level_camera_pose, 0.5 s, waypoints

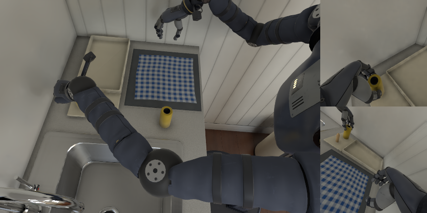R 75 588 709, 0 100 0, -99 -1 13, 45, tips 15 17 124, 21 77 125, 4 78 125, -12 78 122, -27 80 109. L -260 645 447, 8 92 38, 98 1 -21, 39, tips 16 -18 125, 21 -72 126, 4 -71 126, -12 -65 122, -28 -67 109. Base. Camera 742, 6 85 53, 100 -7 0
R519647427500600500401499513045t500500500i500500500m500500500r500500500l500500500 L435661362508592538598501479039t500500500i500500500m500500500r500500500l500500500 B500500500

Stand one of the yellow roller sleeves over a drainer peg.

R519647427500600500401500513046i500500501m500499500r500499500 L435661362508592538598500479048t500505500i500494500m500495500r500495500l500495500 B501500500
